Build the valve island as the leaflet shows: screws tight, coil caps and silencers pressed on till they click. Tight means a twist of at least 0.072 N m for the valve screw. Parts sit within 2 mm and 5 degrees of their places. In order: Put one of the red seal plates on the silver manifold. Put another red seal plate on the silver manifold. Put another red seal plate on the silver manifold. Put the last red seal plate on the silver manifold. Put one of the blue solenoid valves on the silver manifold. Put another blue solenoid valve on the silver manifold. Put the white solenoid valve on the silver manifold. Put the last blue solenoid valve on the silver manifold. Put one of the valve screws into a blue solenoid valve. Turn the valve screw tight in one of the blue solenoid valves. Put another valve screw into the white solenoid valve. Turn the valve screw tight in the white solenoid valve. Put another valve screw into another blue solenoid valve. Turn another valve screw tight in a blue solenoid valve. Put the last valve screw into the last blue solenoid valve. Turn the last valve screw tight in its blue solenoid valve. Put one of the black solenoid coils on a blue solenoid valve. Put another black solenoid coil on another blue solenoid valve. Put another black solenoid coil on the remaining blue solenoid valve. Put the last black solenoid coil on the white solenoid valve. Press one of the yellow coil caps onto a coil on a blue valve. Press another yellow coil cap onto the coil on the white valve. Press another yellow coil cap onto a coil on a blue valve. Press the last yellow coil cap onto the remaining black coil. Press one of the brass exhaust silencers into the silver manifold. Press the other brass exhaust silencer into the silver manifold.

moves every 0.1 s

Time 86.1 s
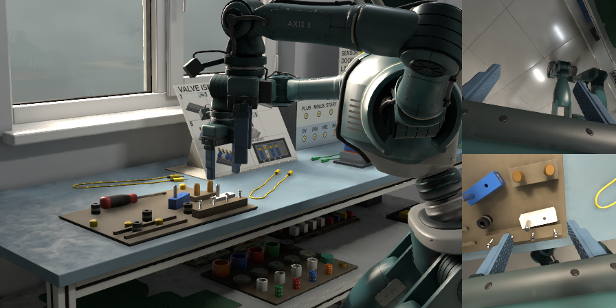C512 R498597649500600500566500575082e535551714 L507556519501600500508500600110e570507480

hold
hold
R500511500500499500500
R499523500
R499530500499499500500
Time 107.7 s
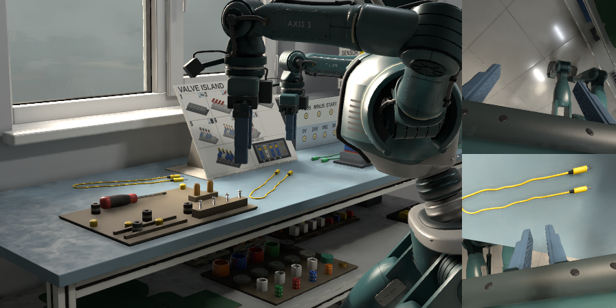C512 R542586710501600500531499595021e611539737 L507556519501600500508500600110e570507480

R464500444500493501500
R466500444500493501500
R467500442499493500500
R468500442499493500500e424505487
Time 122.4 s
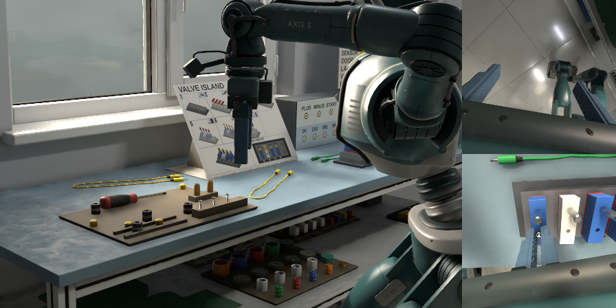C512 R604600778501600501564499577008e648539716 L507557519501600500508500600110e570507480

R500499500500557500500e500500500
R500499500500557500500
R500499500500557500500e500500500
R500499500500557500500
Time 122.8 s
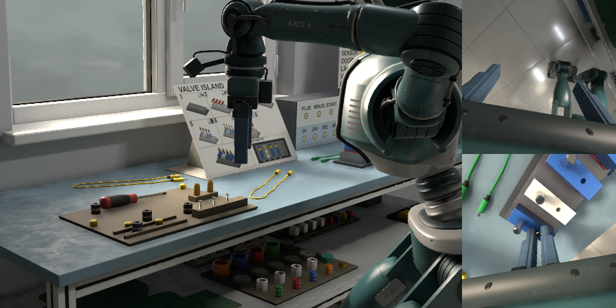C512 R604600778501600501600499500008e648538716 L507556519501600500508500600110e570507480

R500499500501557500500
R500499500501557500500e500498500
R500499500500556500500
R500499500500557501500e500499500
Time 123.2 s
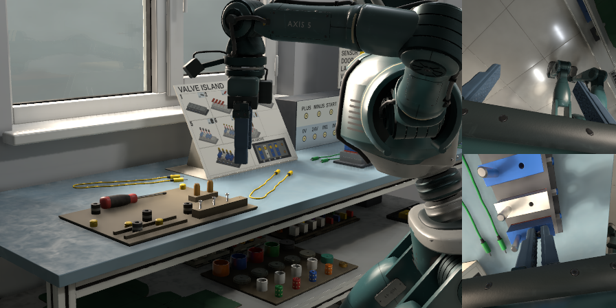C512 R604600778501600501564500423008e648537716 L507556519501600500508500600110e570507480

R500499500500557501500
R500499500500557500500e499498501
R500499500500556500500
R500499500500553500500e500500500
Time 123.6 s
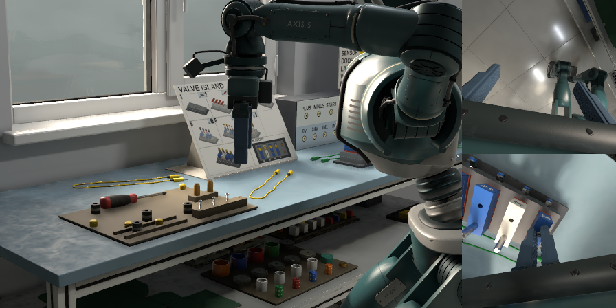C512 R604600778501600501494501400008e648536716 L507556519501600500508500600110e570507480

R500499500500533500500
R500499500500511500500
hold
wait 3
R500498500
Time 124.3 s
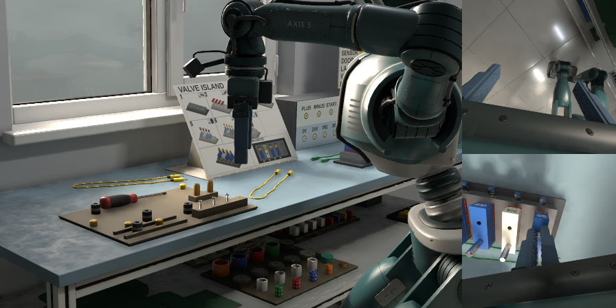C512 R604600778501600501464501407008e648536716 L507556519501600500508500600110e570507480

hold
hold
R500498500500476500510
R500498500500451500509e500501500
R500498500500443500500
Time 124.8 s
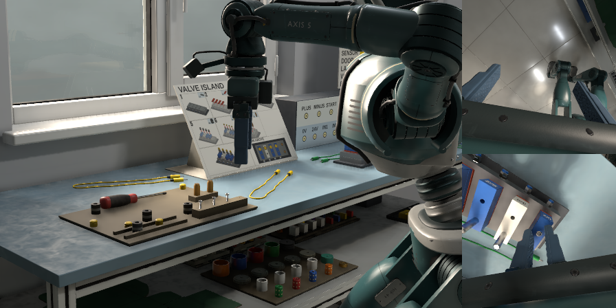C512 R604599778501600501501501400018e648536716 L507557519501600500508500600110e570507480

R500500500500444500500e501503499
R500501500500444500500
R500501500500443499500e501503499
R500500500500443499500
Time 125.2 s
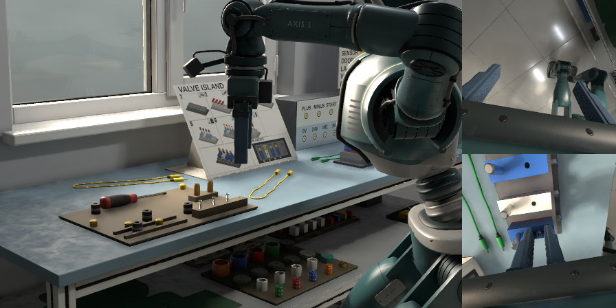C512 R604599778501600501583500444017e648537716 L506556519501600500508500600110e570507480

R499500500500443500500e500501500
R500500500500443500500
R500500500500443500500e501503499
R500500500500443500500
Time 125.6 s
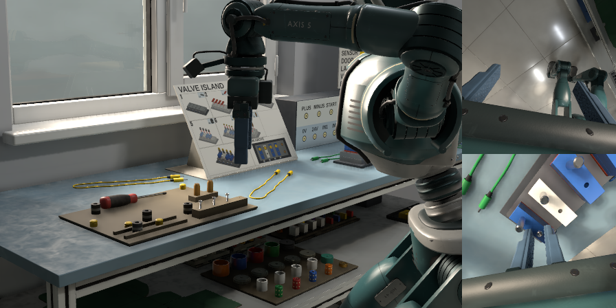C512 R604599778501600501596499528017e648538716 L507556519501600500508500600110e570507480

R500500500500443500500e501503499
R500500500500443500500
R500500500500443500500e500501500
R500500500500443499500
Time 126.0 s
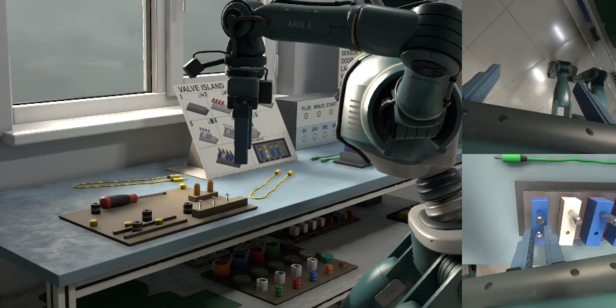C512 R604599778501600501540499592017e648538716 L507557519501600500508500600110e570507480

R500500500500443499500e500502500
R500500500500443500500
R500500500500443500500e501502499
R500500500500444500500
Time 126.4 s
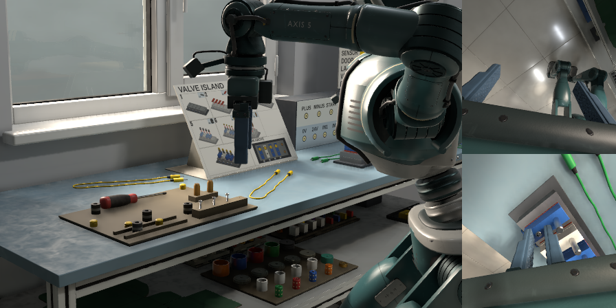C512 R604599778501600502455499589017e648539716 L507556519501600500508500600110e570507480

R500500500500443500500e501502499
R501500500500443500500
R500500500499444500500e500503500
R500500500500444499500
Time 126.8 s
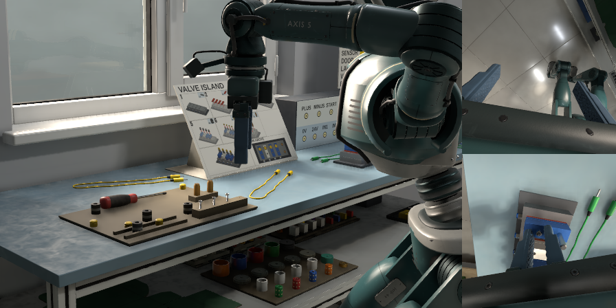C512 R604599778500600501403500524017e648540716 L507556519501600500508500600110e570507480

R499500500500451499483
R500500500500491500500e500500500
R500500500500534500500
R500500500500553500500e500500500
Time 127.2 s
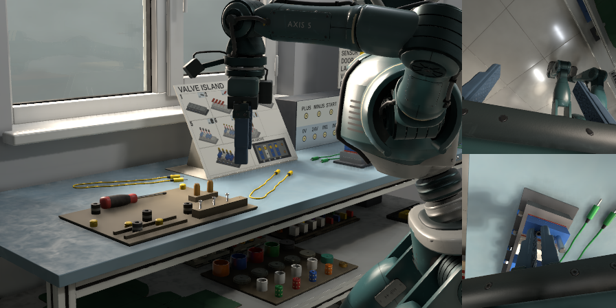C512 R604599778501600501405501530008e648539716 L507556519501600500508500600110e570507480

R499500500500557500500
R499500500500557501500e501501499
R499500500500557501500
R499500500500557500500e500501500
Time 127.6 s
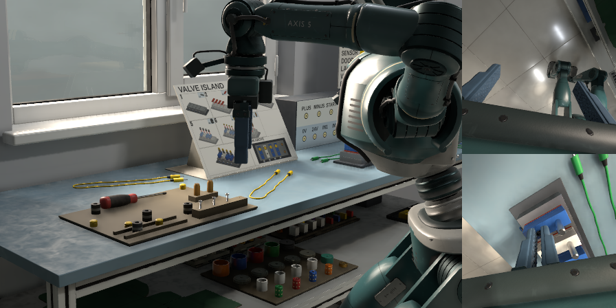C512 R604599778501600501462500592008e648539716 L507556519501600500508500600110e570507480

R499500500500557500500
R499500500501557501500e501500499
R499500500501557500500
R499500500500556500500e500501500
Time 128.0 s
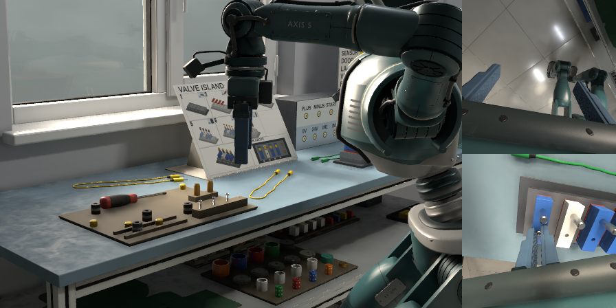C512 R604599778501600501546499589008e648538716 L507556519501600500508500600110e570507480

R499500500500556501500
R499500501501557501500
R499500501500558500500e499499501
R499500501500557500500
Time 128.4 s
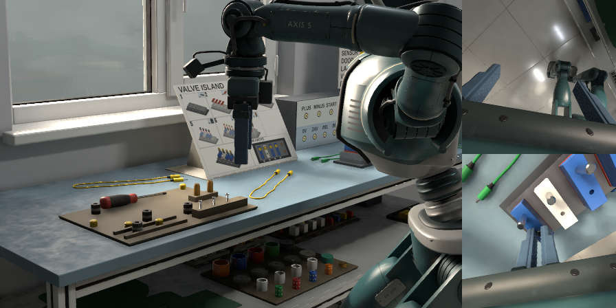C512 R604599777501600500598499521008e648538716 L507557519501600500508500600110e570507480

R499500501501556500500e500499500
R500500501501557500500
R500500501501557500500e500499500
R500500501500556500500
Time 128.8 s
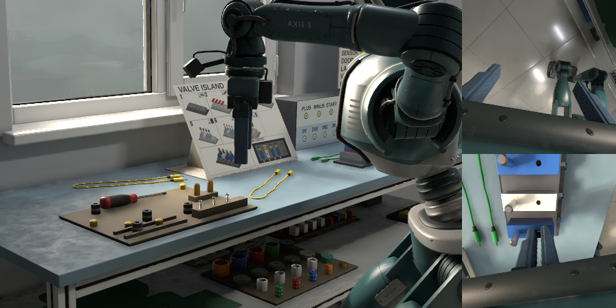C512 R604599778501600501579500439008e648537716 L507557519501600500508500600110e570507480

R500499501500557501500e500500500
R500499501501557500500
R500499501501557500500e500499500
R500499501501557500500
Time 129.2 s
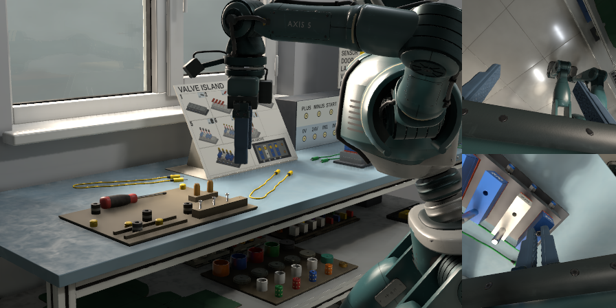C512 R604599778501600501504501400008e647537716 L507556519501600500508500600110e570507480

R500499501500553500500e499499501
R500499500500533500500
R500499500501511500500
hold
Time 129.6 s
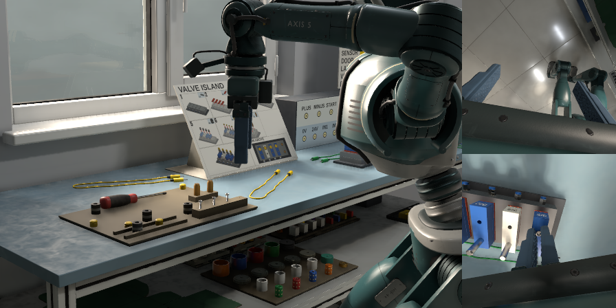C512 R604599778501600501465501406008e647536716 L507556519501600500508500600110e570507480

R500499500500500500500
hold
R500499500500496500510
R500499500500476500509
R500499500500454500500e501502499
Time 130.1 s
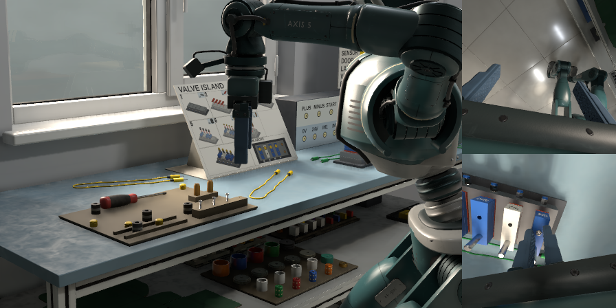C512 R604599778501600501480501402017e647536716 L507556519501600500508500600110e570507480

R500500500500445500500
R500501500500444500500e501503499
R500501500500443500500
R500500500500442500500e501503499
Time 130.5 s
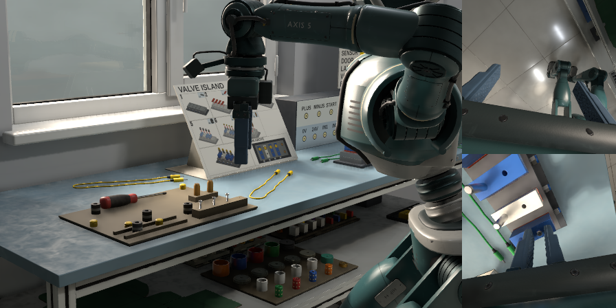C512 R604599778500600501561501421017e648537716 L507557519501600500508500600110e570507480

R500500500500443499500
R500500500500443499500e501503499
R500500500500444500500
R501500500500443500500
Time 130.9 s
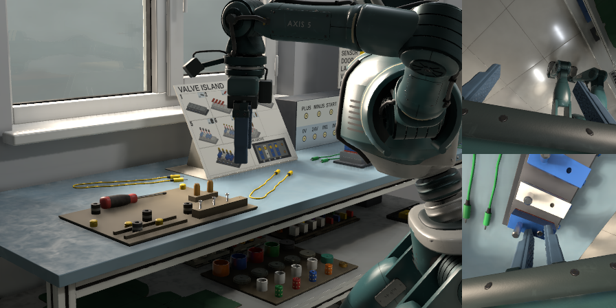C512 R604599778501600501599499485017e648538716 L506556519501600500508500600110e570507480

R501500500500443500500e501502499
R500500500500443500500
R500500500500444499500e501503499
R500500500500443499500
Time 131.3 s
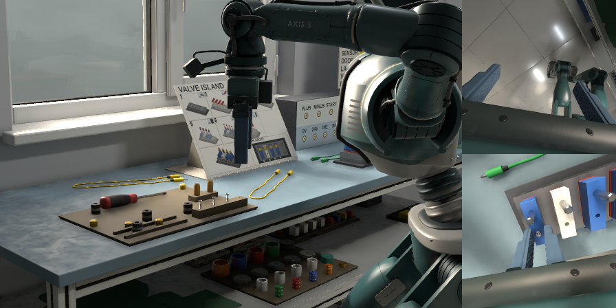C512 R604599778501600501575499566017e648539716 L507556519501600500508500600110e570507480

R499500500500443500500e500502500
R500500500500444500500
R500500500500443500500e501502499
R500500500500443500500
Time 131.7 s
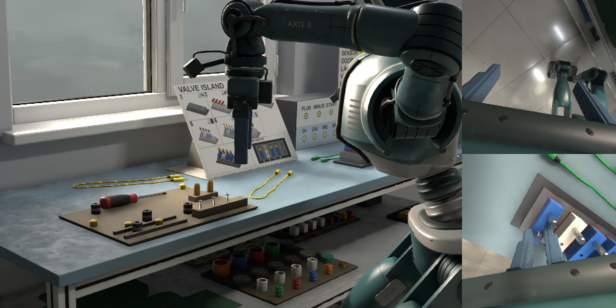C512 R604599778501600502487499599017e648539716 L506556519501600500508500600110e570507480

R500500500499443500500e499502501
R500500500500443499500
R499500500500442500500e500501500
R500500500500443500500
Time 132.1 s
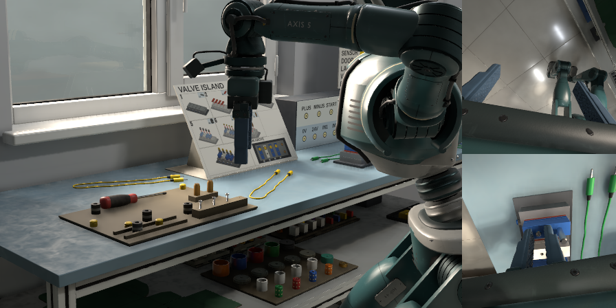C512 R604599778501600501421500562017e648539716 L507557519501600500508500600110e570507480

R500500500500444500500e500501500
R500500500500452499483
R500500500500492500500
R500500500500534500500e500500500
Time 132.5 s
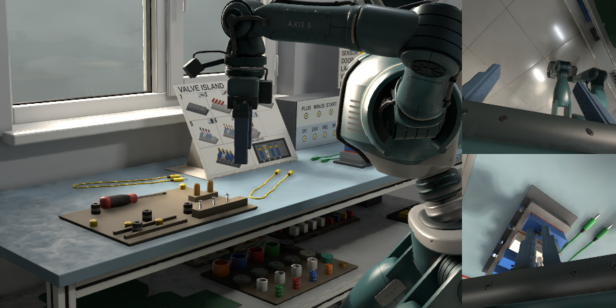C512 R604599778501600501400501501009e648539716 L507556519501600500508500600110e570507480

R500500499500553500500
R499500500500557500500e500501500
R499500500500557501500
R499500500500558501500e500500500
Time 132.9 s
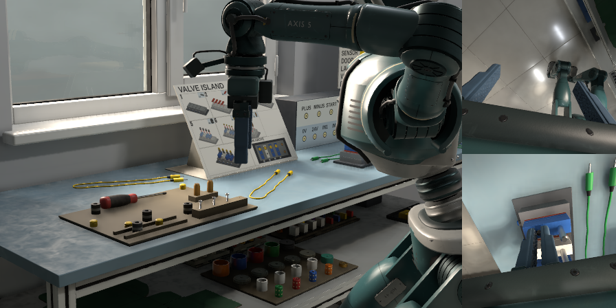C512 R604599778501600501434500575008e648539716 L507556519501600500508500600110e570507480

R499500500500557500500
R499500500500556500500e500501500
R499500500500556501500
R499500500501556501500e501499499
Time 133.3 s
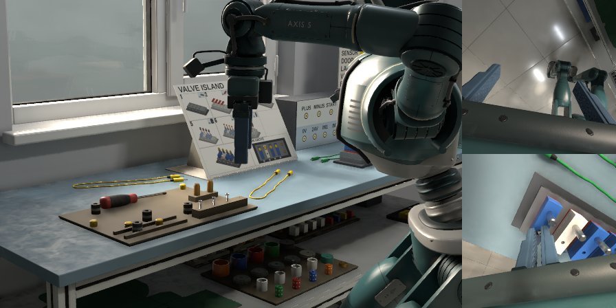C512 R605599778501600501515499599008e648539716 L507556519501600500508500600110e570507480

R499500500501557500500e501500499
R499500501500557500500
R499500501500557501500e500500500
R499500501501557500500
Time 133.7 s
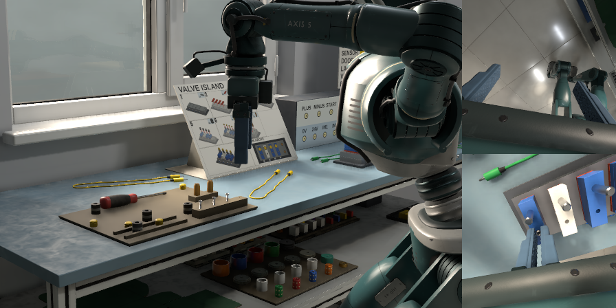C512 R604599777501600501585499552008e648538716 L507556519501600500508500600110e570507480

R499500501501557500500e500500500
R499500501501557500500
R499500501500557501500e500500500
R500500501500557501500
